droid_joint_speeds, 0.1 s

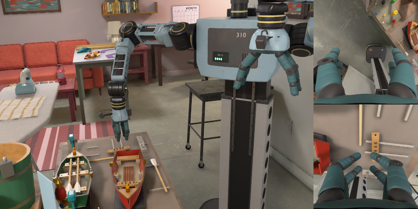R joints 56 98 -99 117 -108 50 -27, 278 -438 102, 0 1 -100, -62 -79 -1, 20, tips 19 -18 131, 19 18 131, -19 18 131, -19 -18 132. L joints 126 41 -111 84 -64 97 -51, 509 226 470, 0 0 -100, 0 -100 0, 112, tips 19 66 131, 19 -66 131, -19 -66 131, -19 66 131. Torso joints 698. Base. Camera 1258 401 678, -79 -52 -32, -54 84 -4

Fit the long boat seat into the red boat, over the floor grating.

[-0.12, -0.02, -0.09, -0.19, 0.06, -0.23, -0.27, 0.82, 0.000, 0.000, 0.000, 0.000, 0.000, 0.000, 0.000, 0.000, 0.000, 0.000, 0.000, 0.000, 0.00, 0.00, 0.00, 0.00, 0.00, 0.00, 0.00, 0.00, 0.000, 0.000, 0.000, 0.000, 0.000, 0.000, 0.000, 0.000, 0.000, 0.000, 0.000, 0.000, 0.000, 0.000, 0.000, 0.00]
